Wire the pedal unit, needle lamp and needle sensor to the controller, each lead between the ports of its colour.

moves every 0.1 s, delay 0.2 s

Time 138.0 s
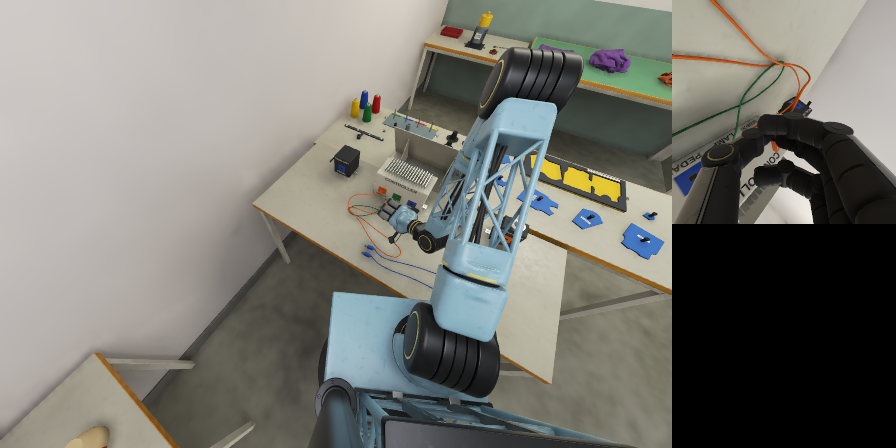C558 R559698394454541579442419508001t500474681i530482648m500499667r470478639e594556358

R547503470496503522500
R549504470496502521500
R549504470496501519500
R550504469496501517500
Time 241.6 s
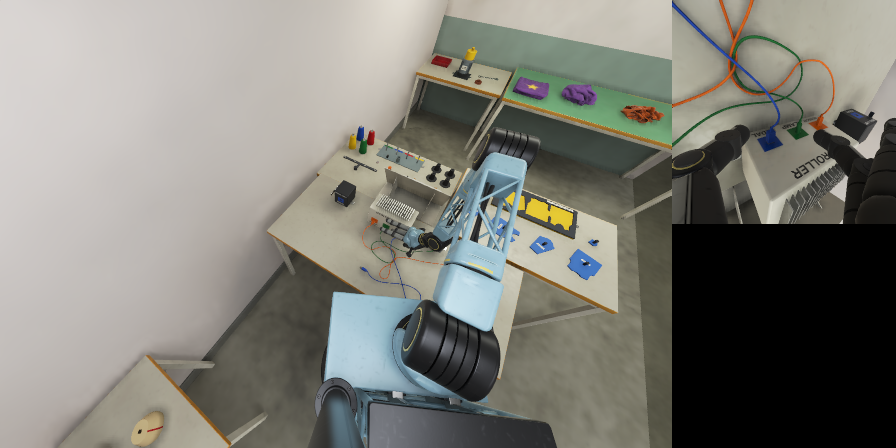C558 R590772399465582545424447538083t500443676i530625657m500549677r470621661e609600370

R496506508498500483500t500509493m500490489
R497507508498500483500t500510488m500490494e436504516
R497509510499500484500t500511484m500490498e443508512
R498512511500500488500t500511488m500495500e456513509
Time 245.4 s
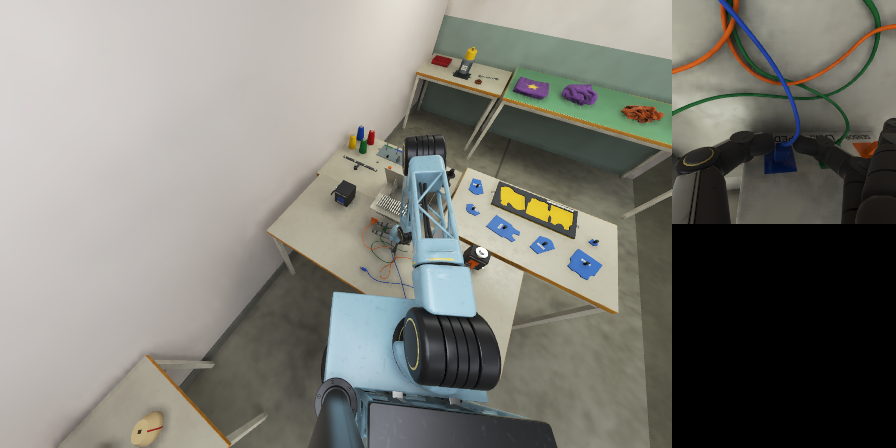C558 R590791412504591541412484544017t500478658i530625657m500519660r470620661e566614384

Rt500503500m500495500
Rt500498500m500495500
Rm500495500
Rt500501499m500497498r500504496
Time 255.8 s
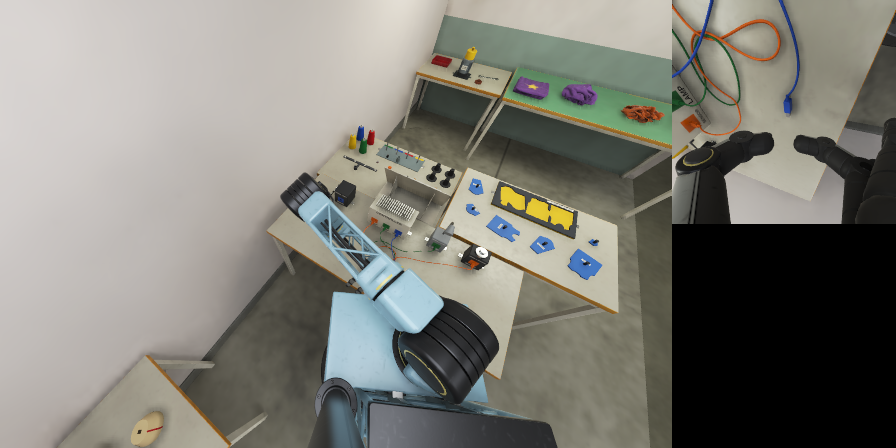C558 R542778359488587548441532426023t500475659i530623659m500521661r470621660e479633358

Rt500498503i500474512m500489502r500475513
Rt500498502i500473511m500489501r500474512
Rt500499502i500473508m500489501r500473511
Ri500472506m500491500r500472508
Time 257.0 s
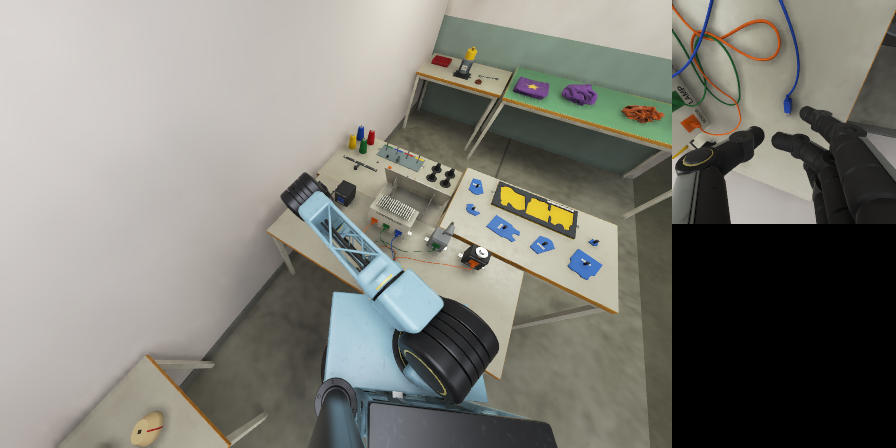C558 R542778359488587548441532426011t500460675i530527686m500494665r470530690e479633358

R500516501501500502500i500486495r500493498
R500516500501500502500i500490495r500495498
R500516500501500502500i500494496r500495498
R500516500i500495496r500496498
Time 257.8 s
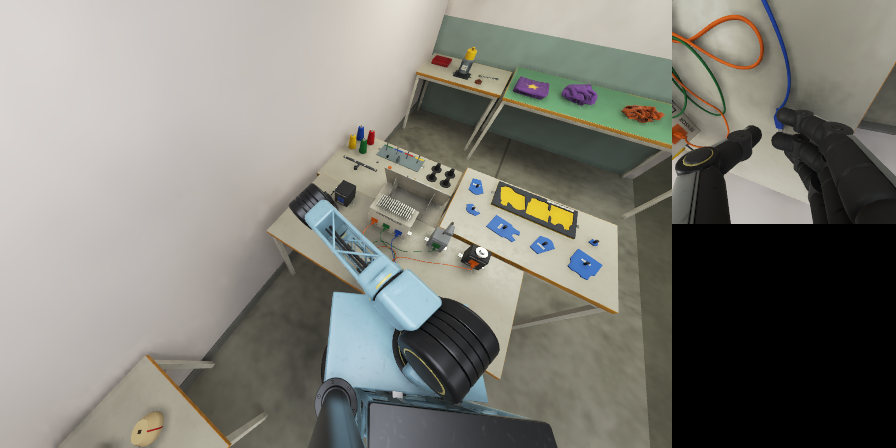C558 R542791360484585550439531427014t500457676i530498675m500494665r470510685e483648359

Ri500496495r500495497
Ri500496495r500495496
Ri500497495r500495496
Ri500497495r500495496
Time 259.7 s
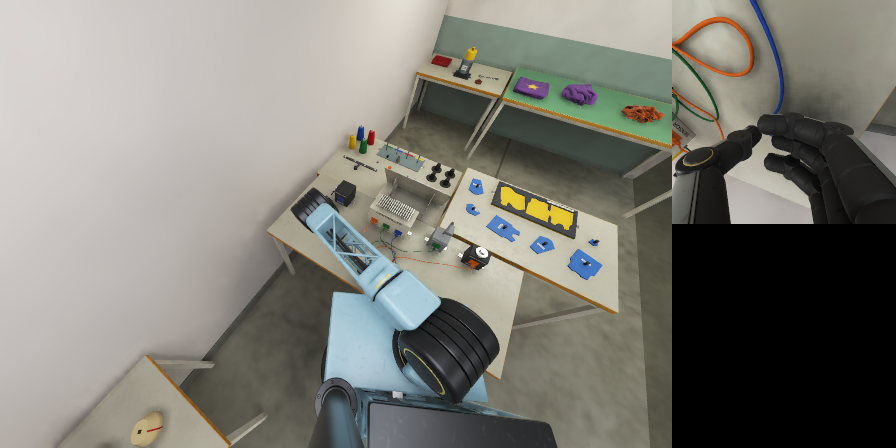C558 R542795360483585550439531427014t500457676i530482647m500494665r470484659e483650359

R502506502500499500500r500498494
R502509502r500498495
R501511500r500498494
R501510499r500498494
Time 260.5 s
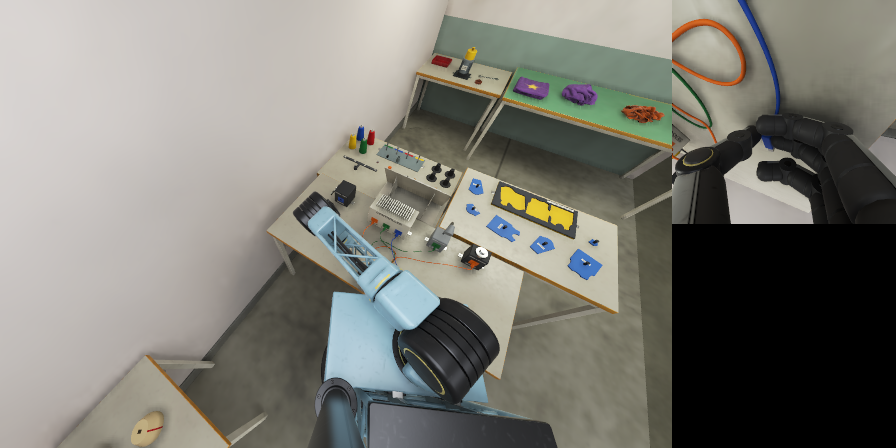C558 R542800360483585550440531426014t500457676i530480645m500494665r470479644e484654358

Ri500504507
Ri500505508
R500502501499499499500i500507508
R500502501498499496500
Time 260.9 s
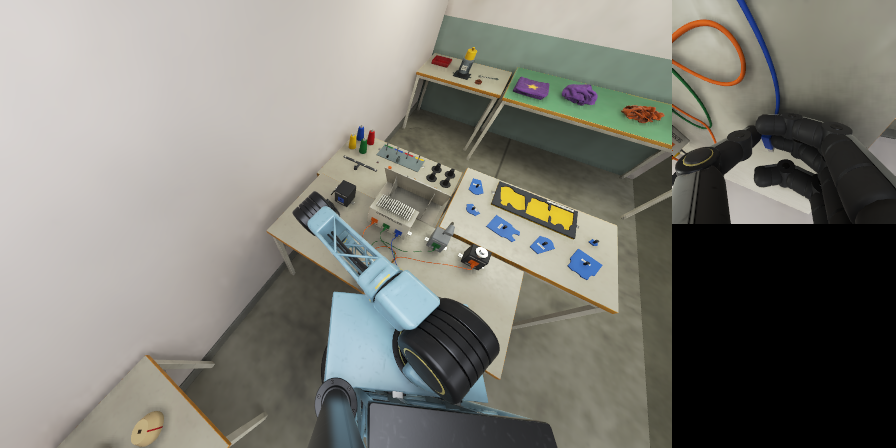C558 R542800360484585549440531426014t500457676i530480648m500494665r470478639e484654358

R499502501498500496500i500508505
R499503501499500498500i500507502
R499503501i500506500
Ri500505499
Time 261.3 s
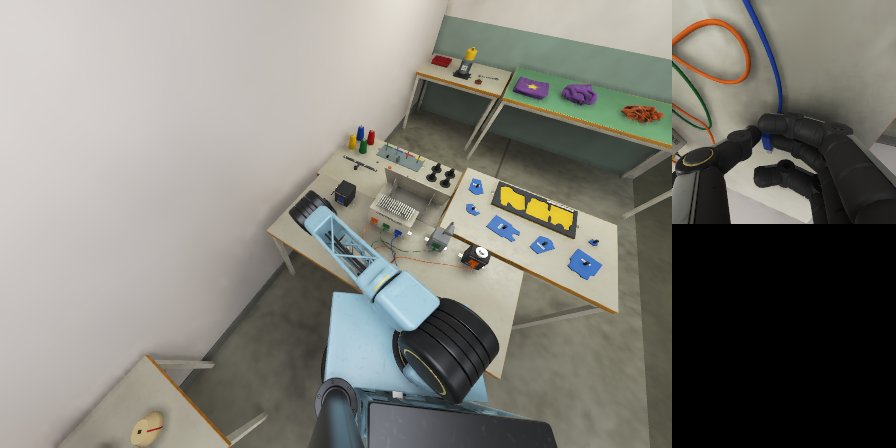C558 R542800361488588546442531425014t500457676i530482649m500494665r470478639e482651357

R499502500i500503500
Ri500502503
Ri500499504
Ri500497502
R499501501t500501500i500496502
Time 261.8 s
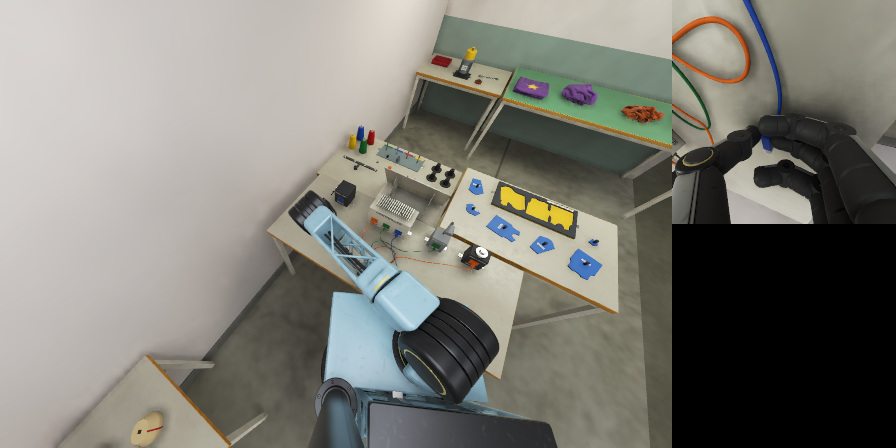C558 R542800361488588546442532425014t500457676i530483645m500494665r470478639e481651357

R499501501t500505499i500496502e502499502
Rt500511496i500498502e502499502
Rt500512496i500501501
Rt500512495i500504499
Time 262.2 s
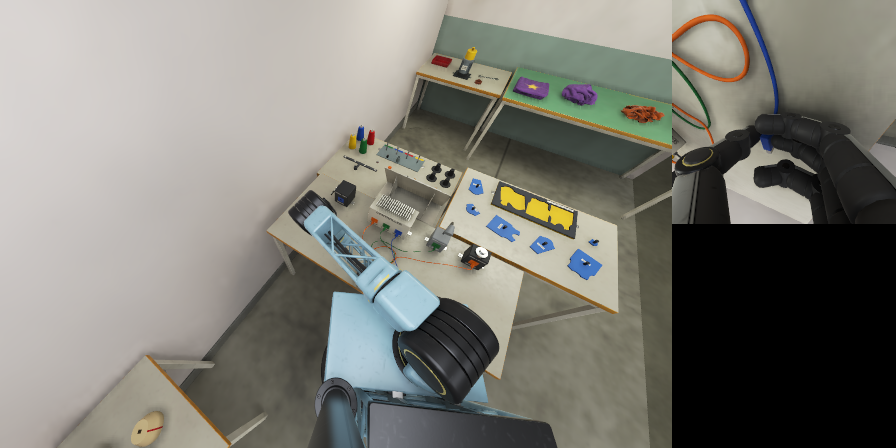C558 R542800361488588547442532425013t500458676i530479648m500494665r470478639e481651357

Rt500508498i500508500
Rt500502501i500508500
Rt500497501i500508501m500498500
Rt500492500i500506503m500497499
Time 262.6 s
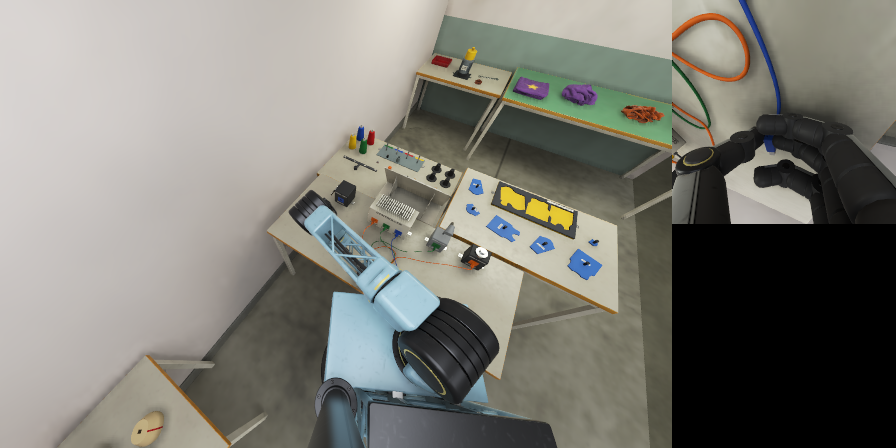C558 R542800361488588547442532425008t500464673i530483646m500495666r470478639e482651357

Rt500488499i500503505m500496499
Rt500487498i500499504
Rt500496497i500495501m500499499
Rt500507497i500492499m500501500
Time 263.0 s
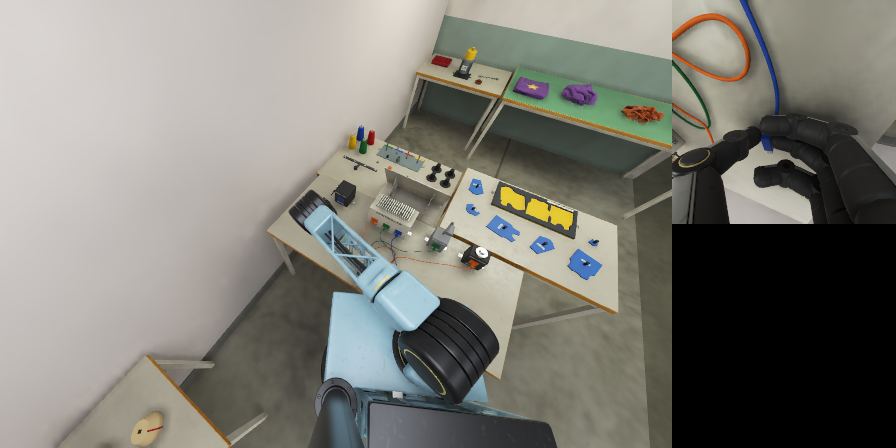C558 R542800361488588546442532425013t500457673i530484646m500493665r470478639e482651357

Rt500512497i500492499m500502500
Rt500510499i500495500m500502501
Rt500507500i500501501m500502501
Rt500509499i500505501m500502501
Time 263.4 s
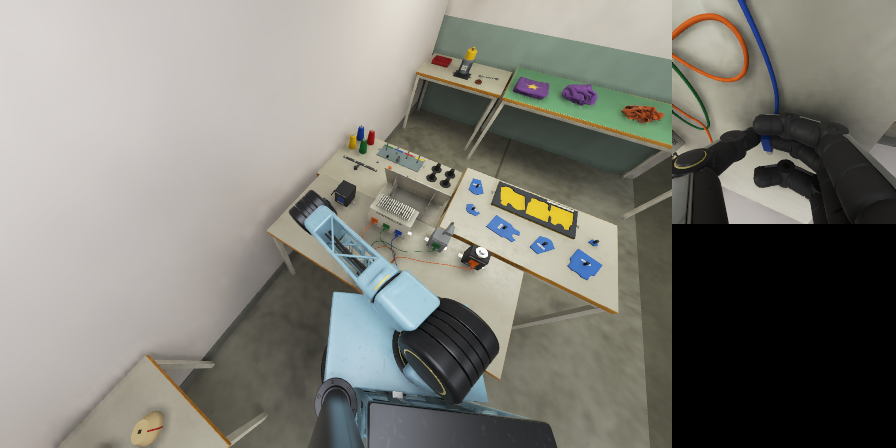C558 R541800361487588547442532425010t500460670i530476647m500494665r470478639e482651357

Rt500511498
Rt500510499i500504500
Rt500506501
Rt500500501i500502502m500498500
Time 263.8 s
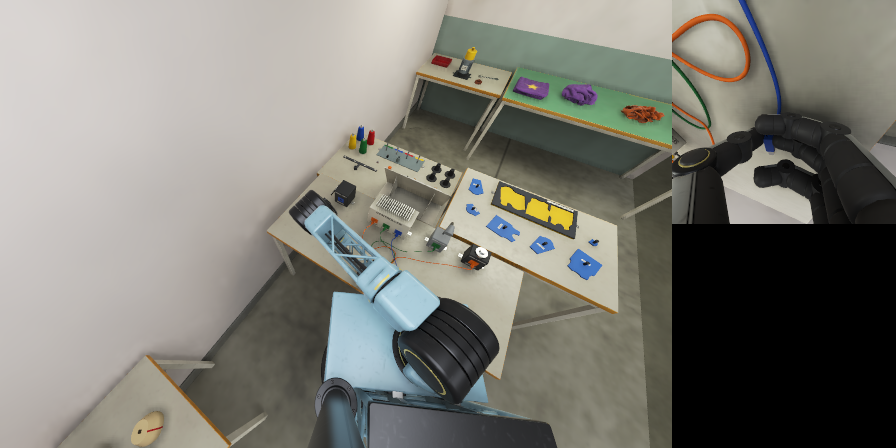C558 R542800361487587547442532425009t500464670i530480647m500496666r470478639e482651357

Rt500481502m500496499
Rt500472501m500495499
Rt500471499i500503504m500495498
Rt500481500i500505506m500499500
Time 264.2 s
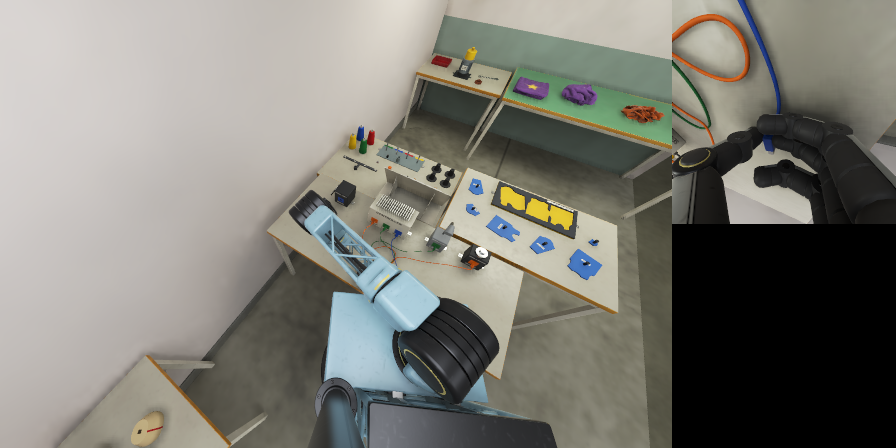C558 R542800361487588547442532425018t500452673i530481647m500493665r470478639e482651357

Rt500491501i500507507m500502500
Rt500497503i500508508
Rt500498503i500510508
Rt500496502i500510507
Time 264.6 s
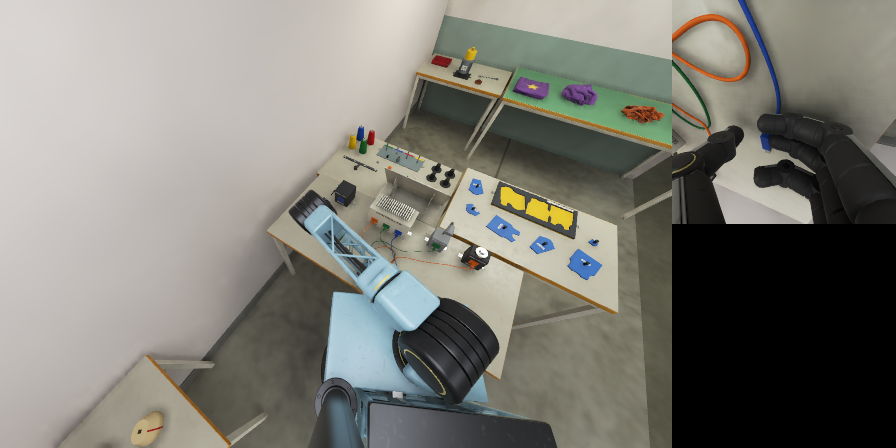C558 R542800361488588546442532425036t500433673i530481649m500492665r470478639e482651357

Rt500494501i500510506
Rt500494501i500510505
Ri500509504
Ri500507504
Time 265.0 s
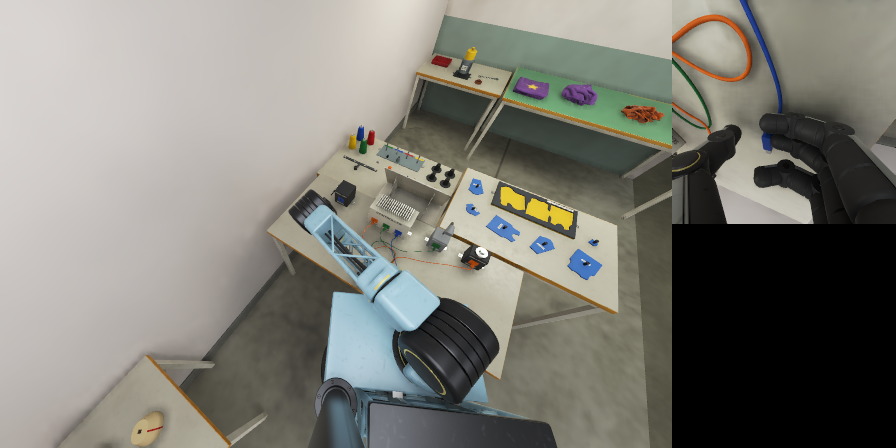C558 R542800361488588546442532425042t500429676i530483650m500494665r470478639e482650357

Ri500505505
Ri500503506
R499501499500501500500i500501505
R499498500498502496500i500500504
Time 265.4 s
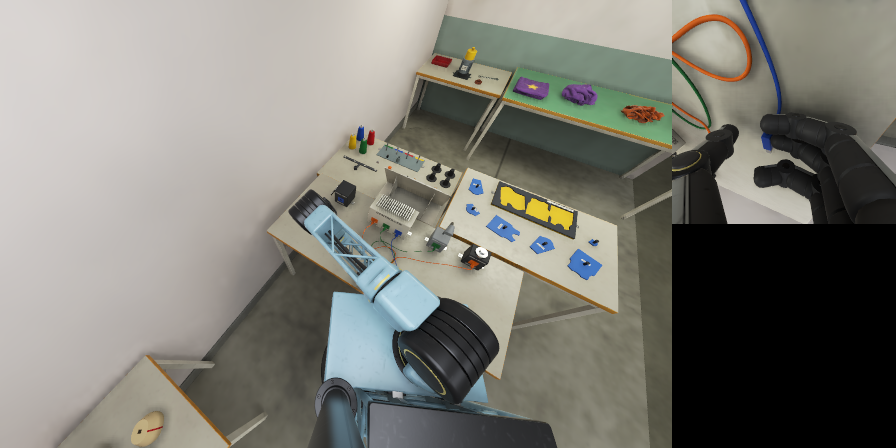C558 R542800361488588546442531425045t500426676i530484649m500494665r470478639e482650357

R499497500497503494500i500499503
R498499501498503496500t500499500i500498499
R498502502t500495500i500499497
Rt500493500
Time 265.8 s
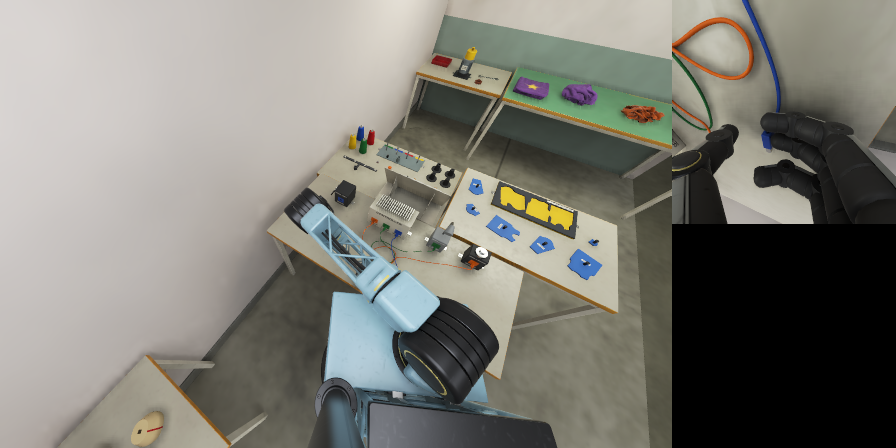C558 R542799361494590544442532425045t500426676i530483653m500494665r470478639e479647356

Rt500493500i500500498
Rt500495500
hold
Rt500513500i500499497
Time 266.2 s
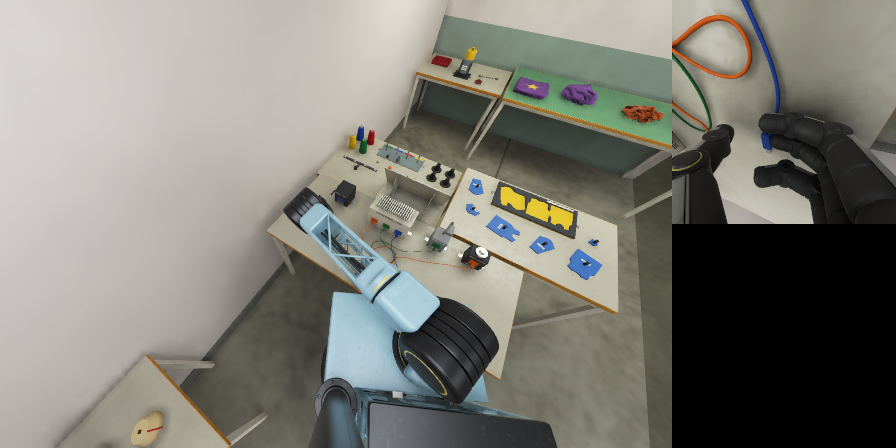C558 R541800361495590543441532426052t500419676i530482650m500494665r470478639e478646356

Rt500527504
Rt500527503
Rt500525500
Rt500518498
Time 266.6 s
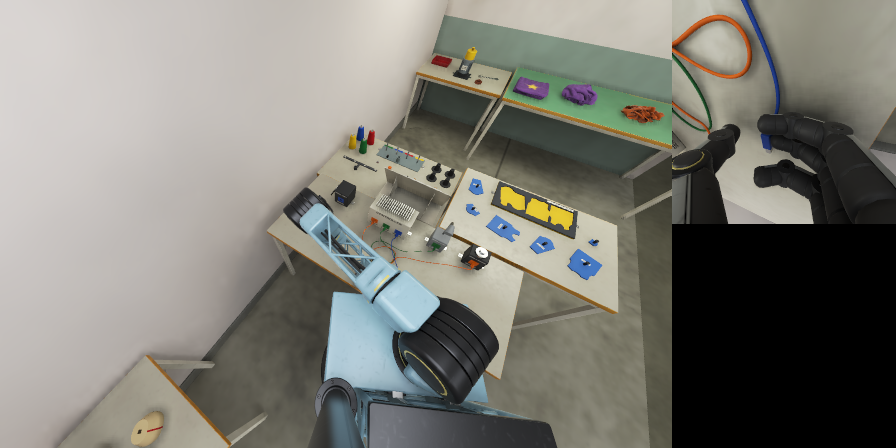C558 R541800361495590543441532426038t500433678i530481647m500494665r470478639e478646356

Rt500514497
hold
hold
hold
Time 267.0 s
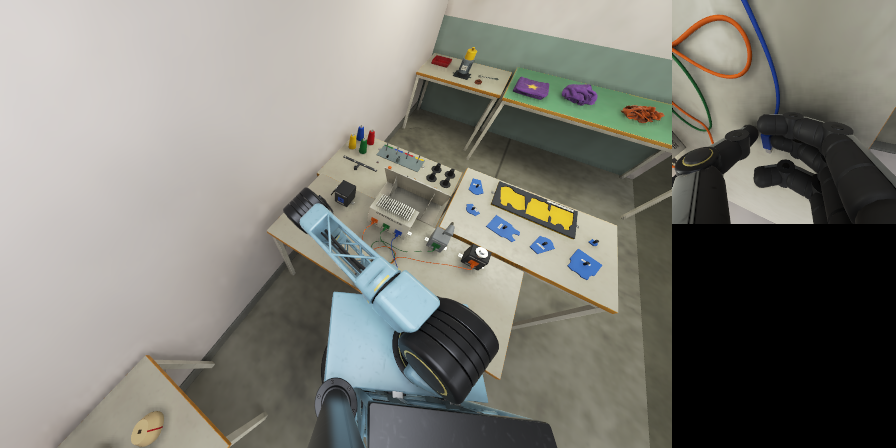C558 R541800361495590543441532426015t500455677i530481647m500494665r470478639e478646356

hold
R501502500
R501504500
hold
Rm500501501
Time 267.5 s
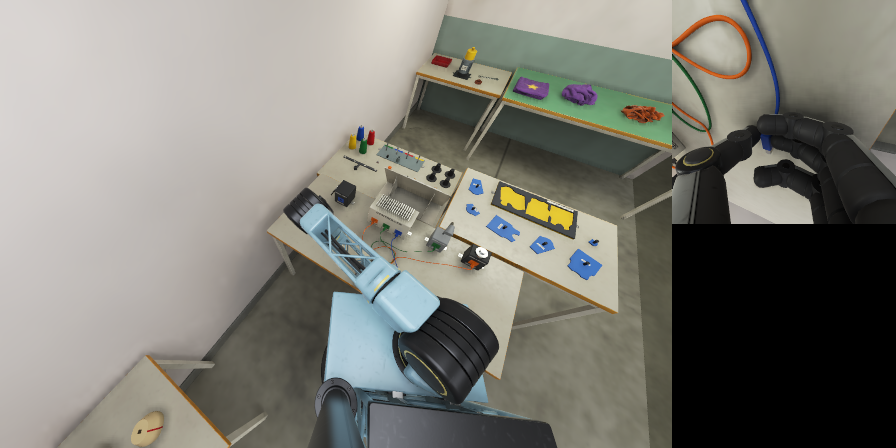C558 R541800361495590543441532426014t500457676i530481647m500494665r470478639e478646356

Rt500502499m500502501
Rm500503502
Rt500513499
Rt500518501m500504503
Rm500504503
hold
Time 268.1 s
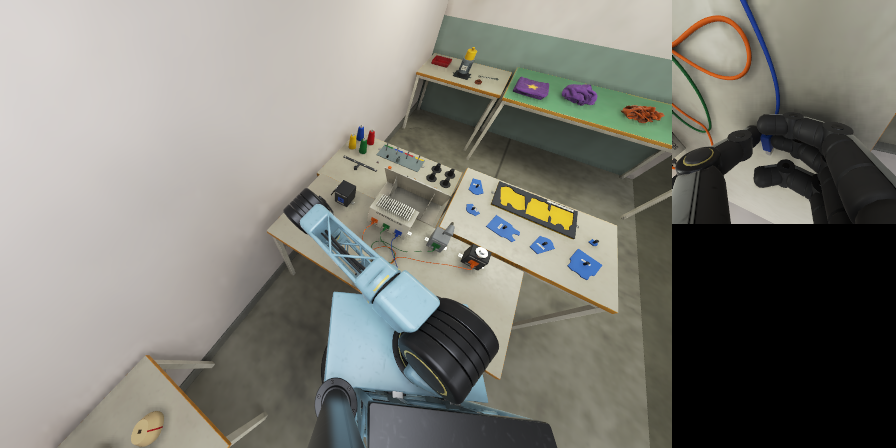C558 R541800362495590544441533426012t500459676i530481647m500494665r470478639e478647356

R498504499499500500500m500500499
Rm500497498
Rm500495496
Rm500493495
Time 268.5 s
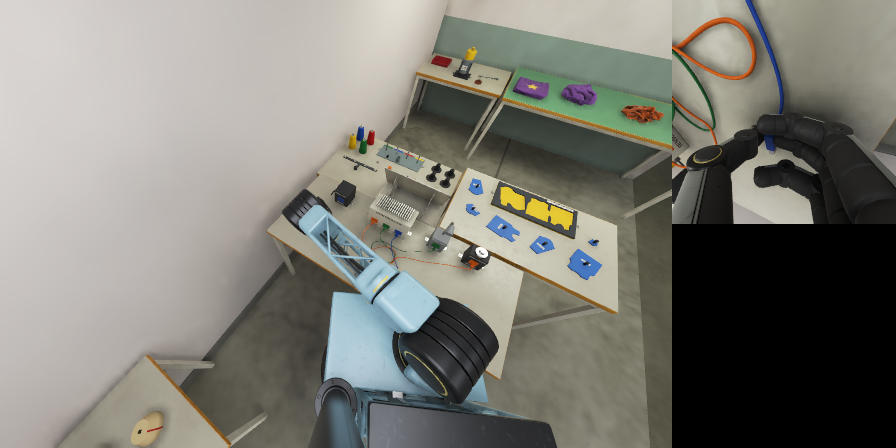C558 R542800362497589545441535427010t500464678i530481647m500497667r470478639e477647355

Rm500492494
hold
Rm500493496
Rm500494497
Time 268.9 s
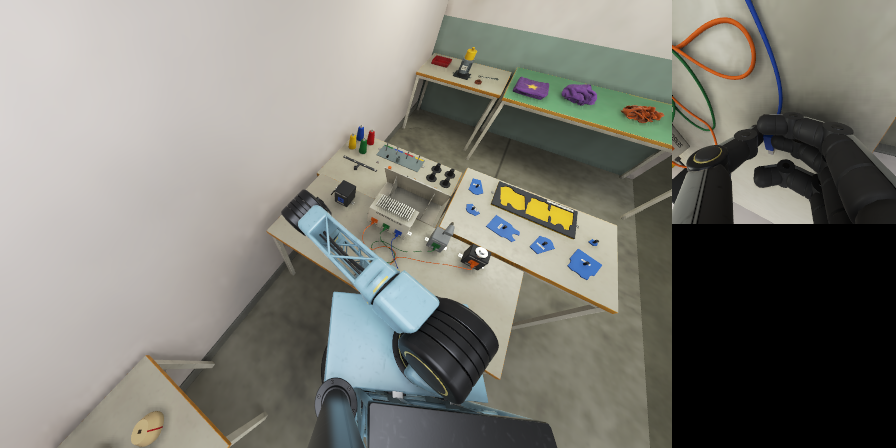C558 R542800362497589545441535427007t500463679i530481647m500494664r470478639e477647355

Rm500495499
Rm500498500
Rm500500502
Rm500503502
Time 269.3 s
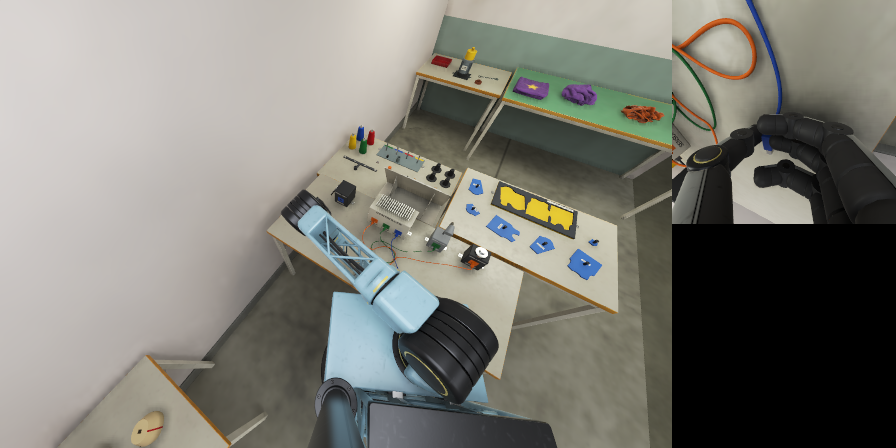C558 R542799362497589545441535427007t500461679i530481647m500491664r470478639e477647354

R498504499m500506503
R498503499m500507502
R499501499m500506501
R499500499m500502499
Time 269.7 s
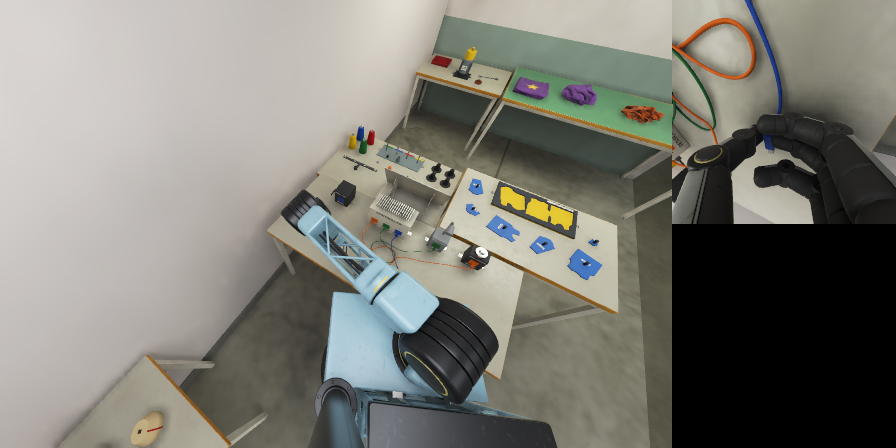C558 R542799362497589545441535427010t500464679i530481647m500497667r470478639e477647354

R499500499m500497497
R499499500m500491495
R499498500m500488494
R500496500m500488495
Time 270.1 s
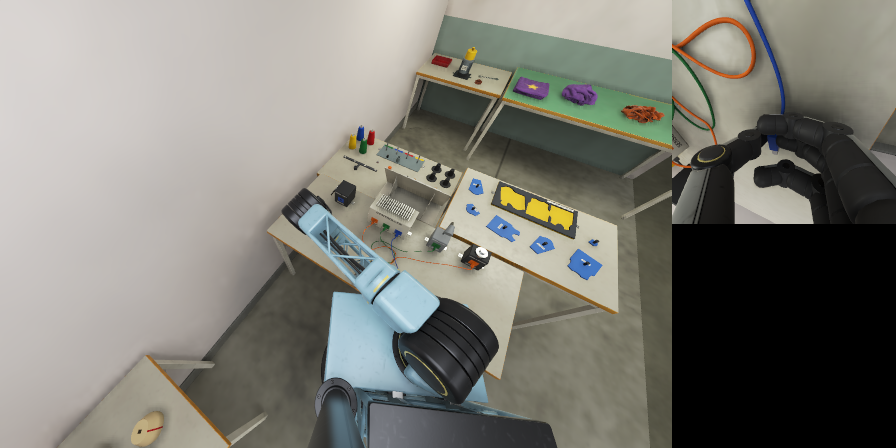C558 R541799361496590544441534426008t500469678i530481647m500500667r470478639e477646355

hold
R500498500m500488495
Rm500488494
R500500500m500487492
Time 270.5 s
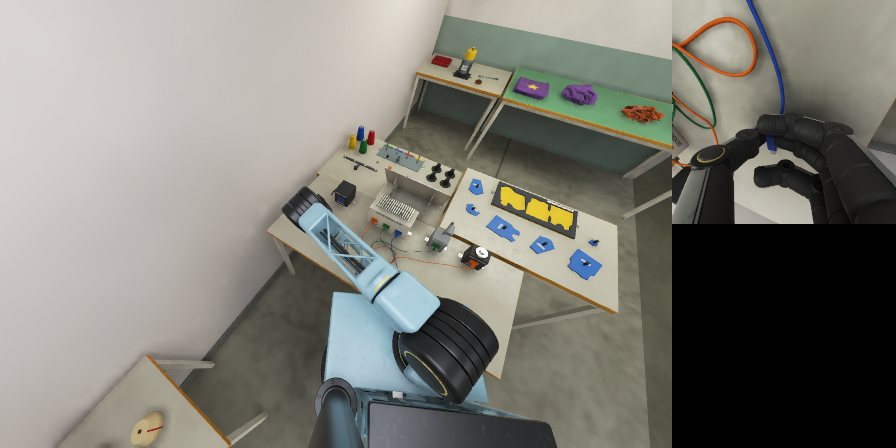C558 R541798361495590544441533426007t500467679i530481647m500497667r470478639e478644356

Rm500486490
R500492500
R500481501
R498469505500500502500e504469508
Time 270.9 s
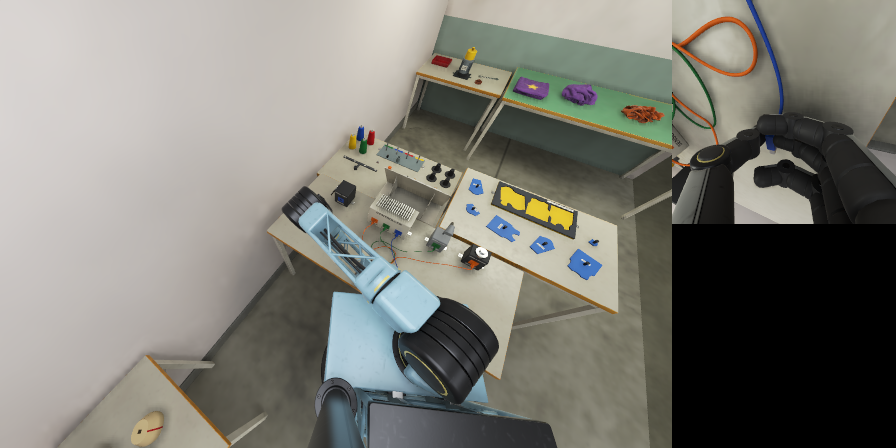C558 R541797361495590544441533426006t500466679i530481647m500496667r470478639e477643356

R495461509501501505500e509459513
R493458516501505509500
R489460522500509513500
R486466527499513516500
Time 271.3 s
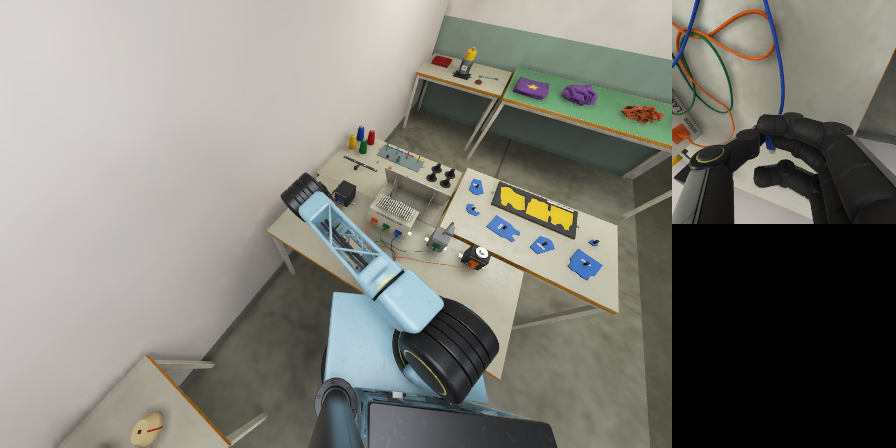C558 R539781365491589545437529428006t500466679i530481647m500495666r470478639e481627360

R485473530499514518500
R485478531498515518500
R484482531498515518500
R484486530497515519500
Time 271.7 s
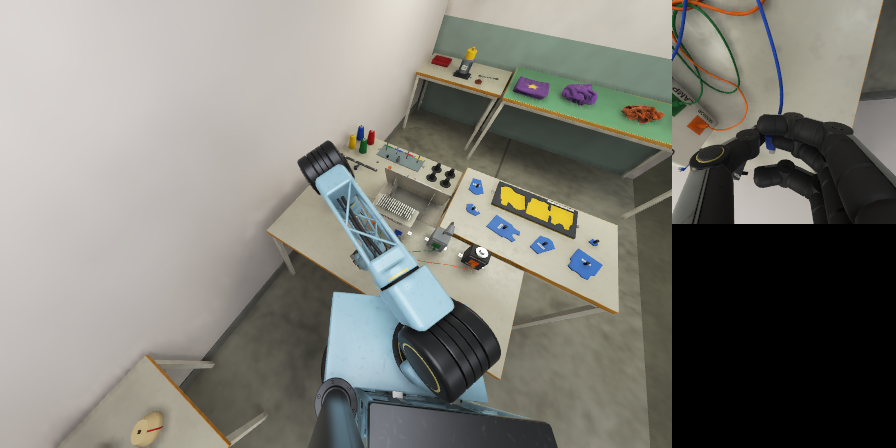C558 R534770375480586546421514440006t500466679i530481647m500495666r470478639e493612368

R485490529496515519500
R486492530497515519500
R486493528498514519500
R485494527498514519500
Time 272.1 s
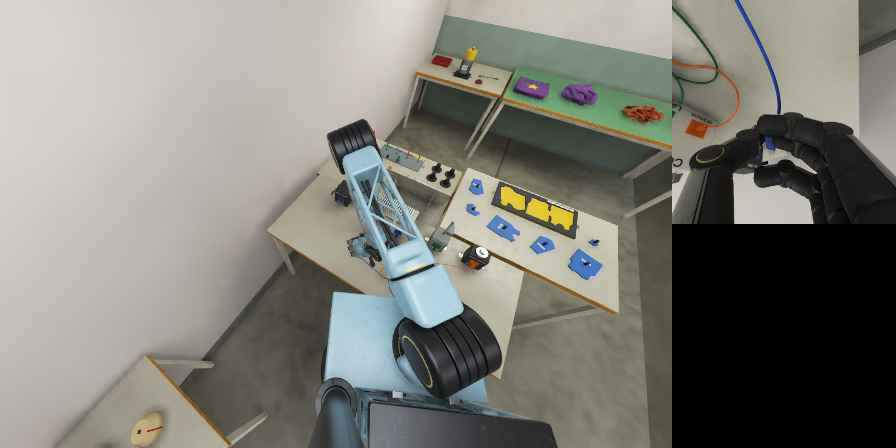C558 R527764388469582548409489460006t500466679i530481647m500495666r470478639e512600375

R486496527498514519500
R486498527498514519500
R486499527498513520500
R485499527497513520500
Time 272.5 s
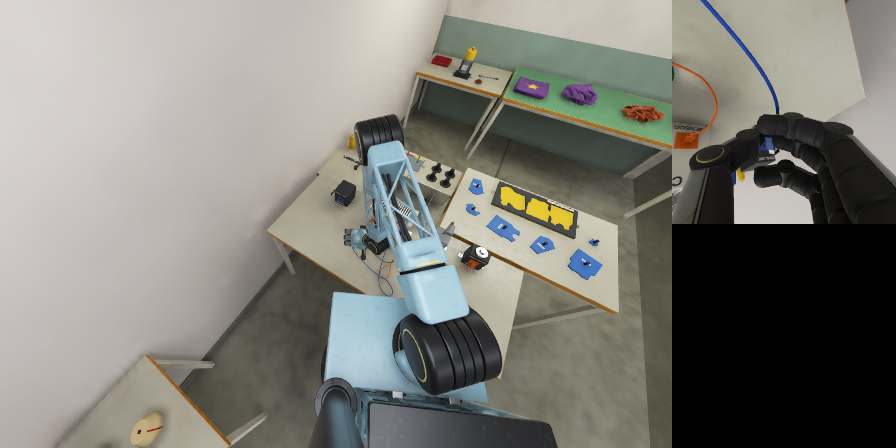C558 R520762400459574554409463480006t500466679i530481647m500495666r470478639e530598380

R485499529497514519500
R484500530497514519500
R483502530497514519500
R484503531497513520500
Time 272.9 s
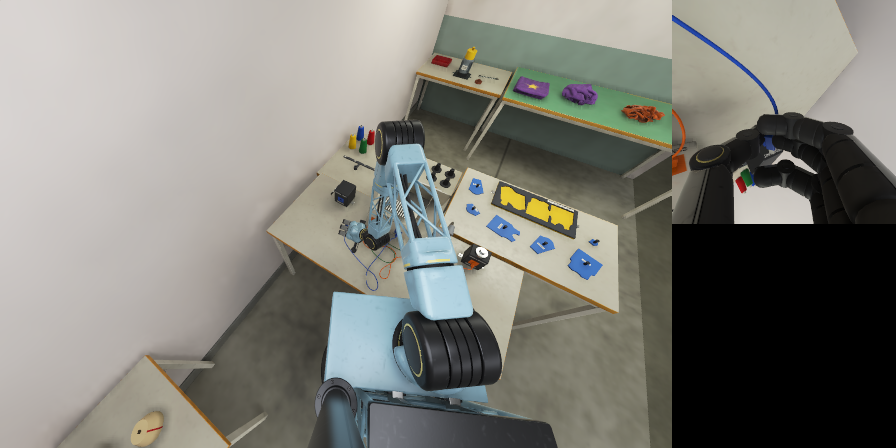C558 R514761412451563560421439500006t500466679i530481647m500495666r470478639e545602383

R484504531497512520500
R484505533497511521500
R483507535497510521500
R484510537497509521500
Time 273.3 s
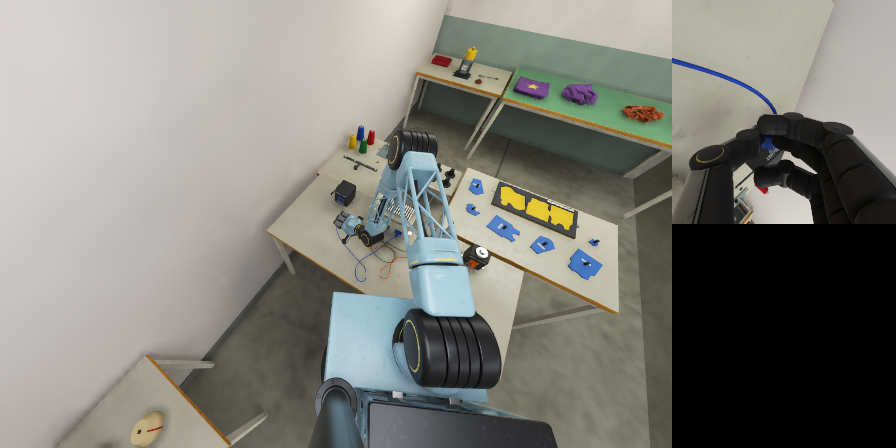C558 R506762425447552567443420517006t500466679i530481647m500495666r470478639e556611384

R484513539498508521500
R486518540500507519500
R488522540501505515500
R492526538502502510500
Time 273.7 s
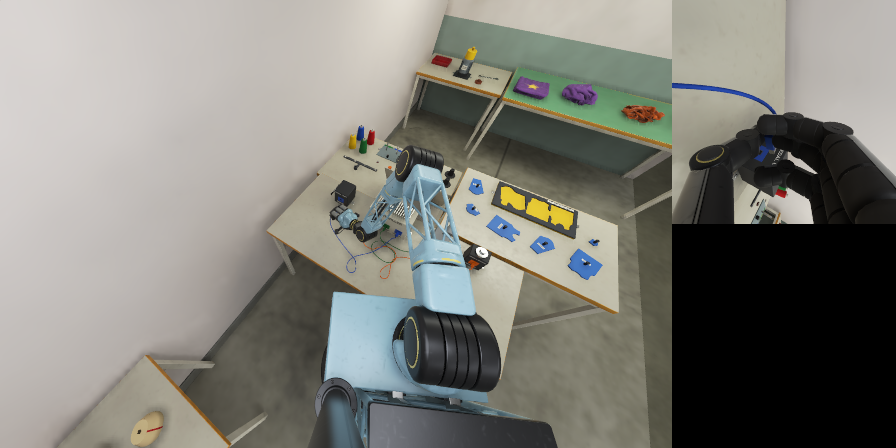C558 R499766442442537573472407526006t500466679i530481647m500495666r470478639e566626385

R497529536503501505500
R502530529
R505528522501500500500
R505520512
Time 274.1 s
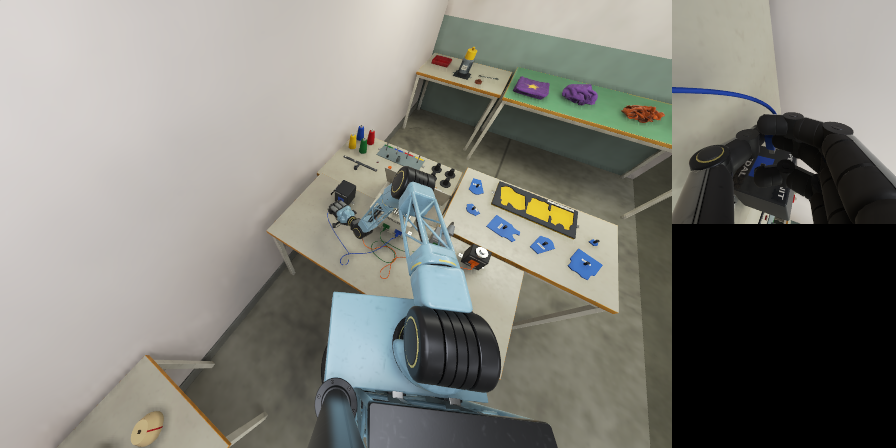C558 R497777458441528576485404523006t500466679i530481647m500495666r470478639e567647382

R502509504
R500502500
hold
R500501499
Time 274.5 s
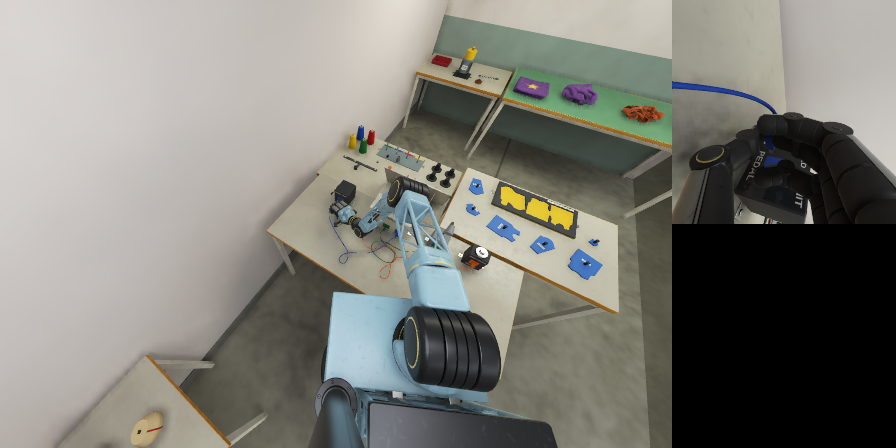C558 R498783463440527576485404523006t500466679i530481647m500495666r470478639e565656381

hold
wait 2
R499501500
hold
hold
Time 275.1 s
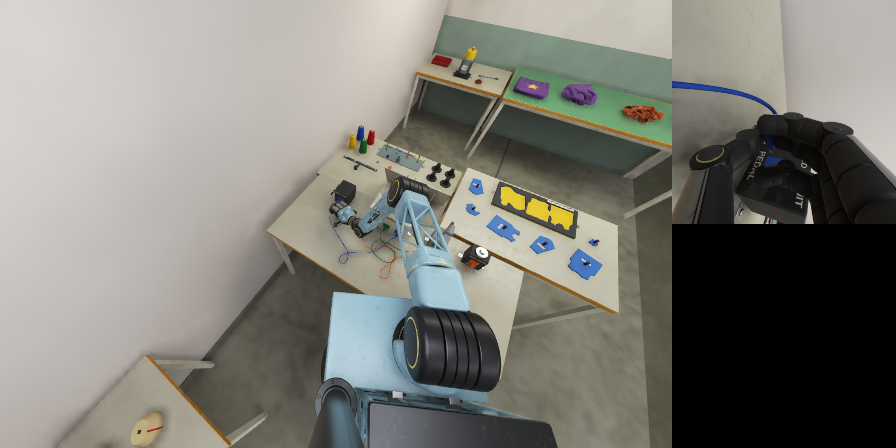C558 R498784463441527576485404523006t500466679i530481647m500495666r470478639e565656381

hold
R507502509501500501500
R514504518502501501500
R516505521502501501500
R513503518
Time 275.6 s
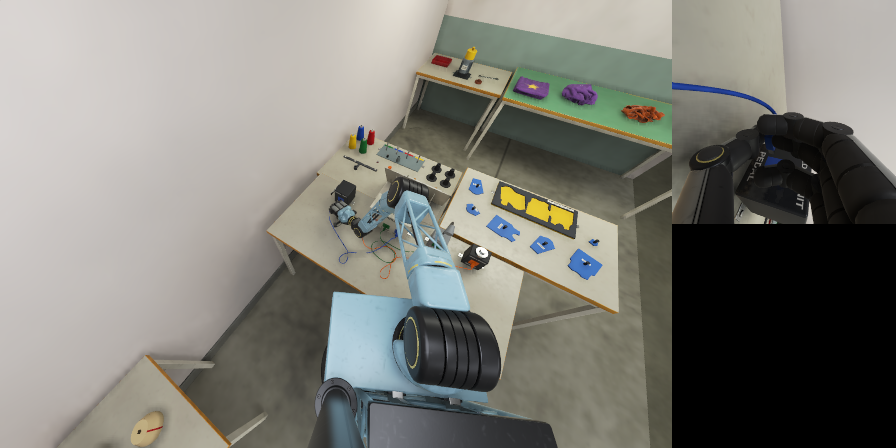C558 R500784465440526576486404522006t500466679i530481647m500495666r470478639e566659380

R507501510
R503499504
hold
hold
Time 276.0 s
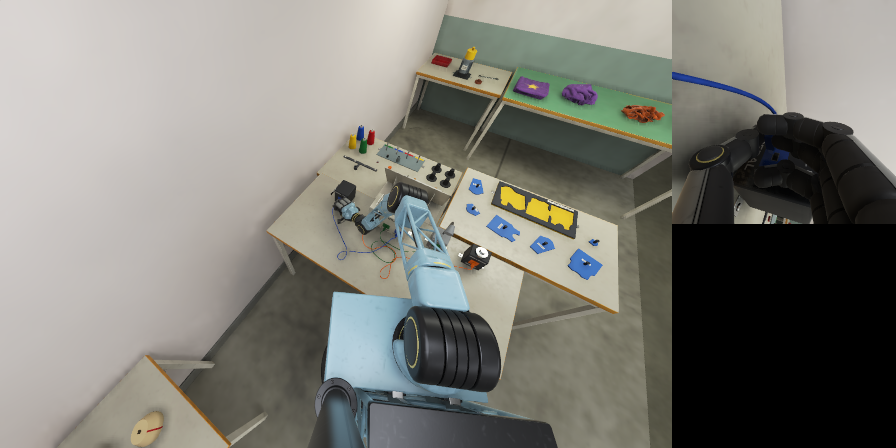C558 R504786471441525577486403521006t500465679i530481647m500494666r470478639e566662379

hold
hold
hold
R500499501
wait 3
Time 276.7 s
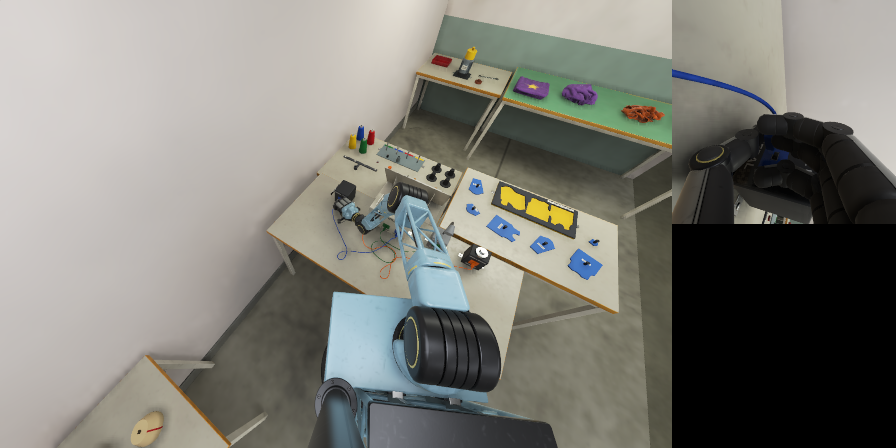C558 R504785472441525577486403521006t500465679i530481647m500494666r470478639e566662379

R502498500
R504496500
R504496501
R502499501
R501500501
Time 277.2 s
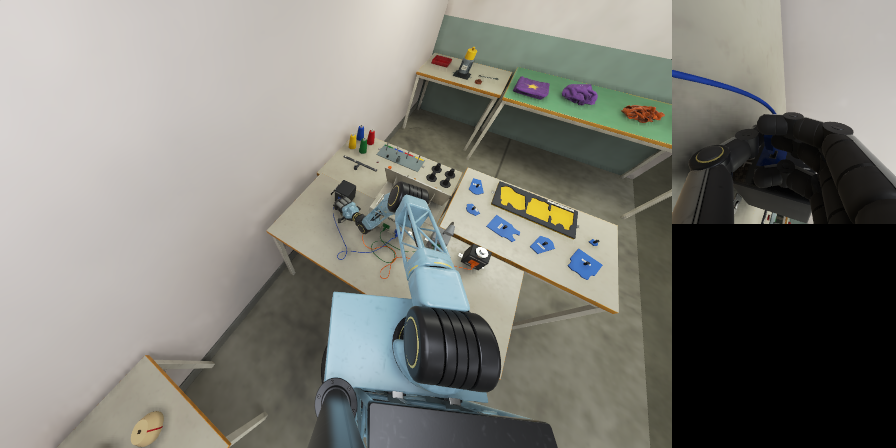C558 R505785472441525577486403521006t500465679i530481647m500494665r470478639e567661379

hold
hold
hold
R499500501
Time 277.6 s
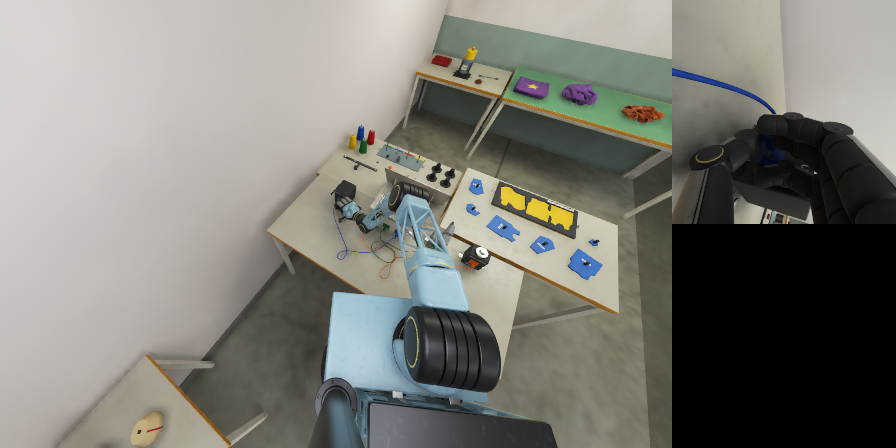C558 R506784472441525577486403521006t500465679i530481647m500494665r470478639e567661379

R499501501
R500501501
R501500502
R502499503
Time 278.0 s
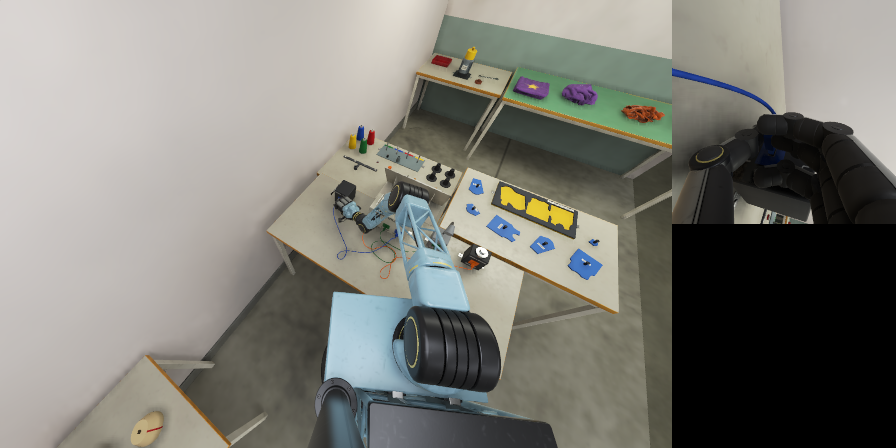C558 R506785472441525577486403521006t500465679i530481647m500494665r470478639e567661379

hold
R501500502
R501500502
hold
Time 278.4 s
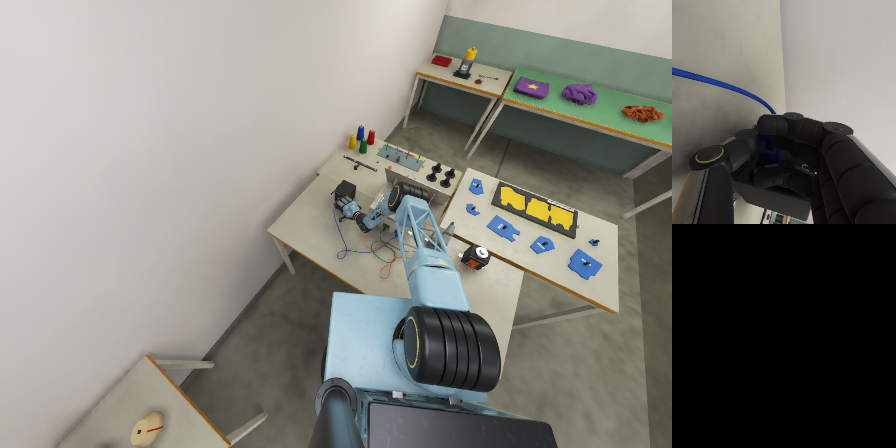C558 R506784473441525577486403521006t500465679i530481647m500494665r470478639e567661379

hold
R501500500500504501500
R502499501499507501500m500501500
R502499501499508501500e505500499
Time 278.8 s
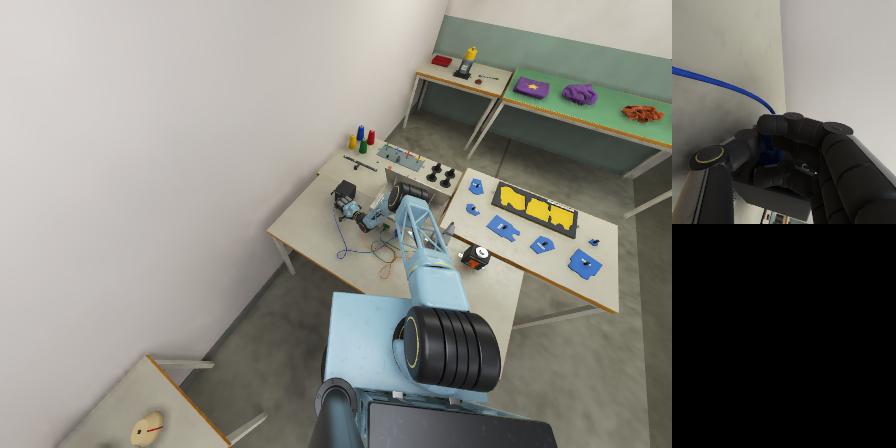C558 R506784474442525578487403521006t500464679i530481647m500494665r470478639e567662379

R502499501499508501500m500501500
R502500501499509502500m500498499
R502500502499509501500m500495497
R502500502499509501500m500491496
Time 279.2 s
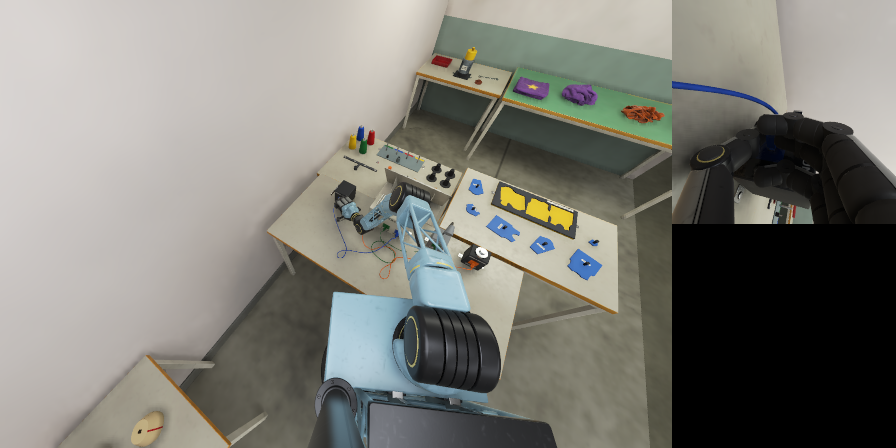C558 R507785474451525584492403524007t500467678i530481647m500498667r470478639e568662379

R502499501499507501500m500488494
R501499501499504501500
R501500501500502500500m500497498
Rm500496497
